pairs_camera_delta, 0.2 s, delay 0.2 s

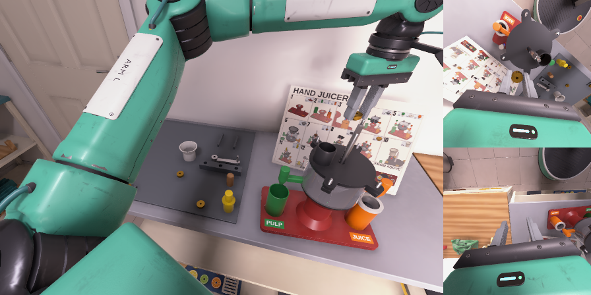R 604 103 193, 0 76 64, -99 -7 9, 43. L 299 -76 442, 0 77 64, -98 11 -14, 25. Base. Head 36 40. Camera 566, 0 -76 -64

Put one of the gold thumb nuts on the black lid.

R: position x=+0 y=+0 z=+0 rotation rx=+0.0 ry=+0.0 rz=+0.0 | L: position x=+47 y=+32 z=+27 rotation rx=+0.3 ry=+0.4 rz=-0.1 grip=-8 | base forward=+0 left=+0 turn_left=+0.0 | head pan=-0.1 tilt=+0.0
